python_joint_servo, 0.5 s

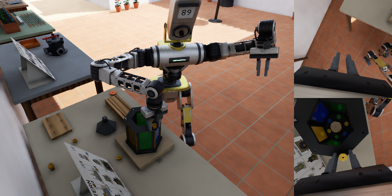R joints 106 46 -100 101 -79 89 -148, 447 -198 218, -1 0 -100, -38 93 0, 34. L joints 136 80 -92 121 -75 106 -3, 347 340 388, 39 0 -92, -65 -71 -27, 20. Torso joints 357. Base. Camera 1064 -307 873, -78 10 -62, 14 99 -1
right.servo_j([1.846, 0.795, -1.748, 1.765, -1.374, 1.560, -2.580])
right.gripper.move(0.034)
left.servo_j([2.381, 1.402, -1.613, 2.109, -1.317, 1.843, -0.046])
left.gripper.move(0.020)
torso.move(0.357)
base.move(0.000, 0.000, 0.000)

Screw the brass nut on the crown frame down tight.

right.servo_j([1.847, 0.796, -1.749, 1.766, -1.374, 1.559, -2.571])
right.gripper.move(0.000)
